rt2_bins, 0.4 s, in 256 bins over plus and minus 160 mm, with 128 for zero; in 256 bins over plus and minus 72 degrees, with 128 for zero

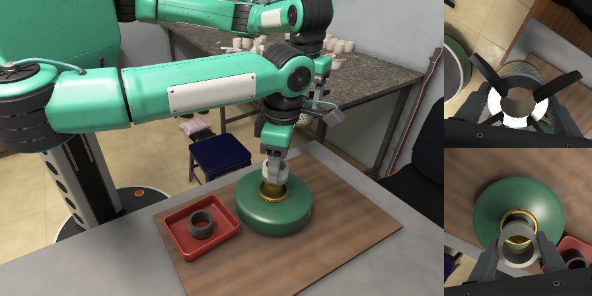R 713 22 131, 0 0 -100, 21 -98 0, 50. L 678 233 172, 1 1 -100, 99 -14 1, 74. Base. Camera 874 -399 518, -46 66 -60, 84 54 -4

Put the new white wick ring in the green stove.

0 128 127 128 128 128 128 141 128 128 128 128 128 128 116 128 128 128
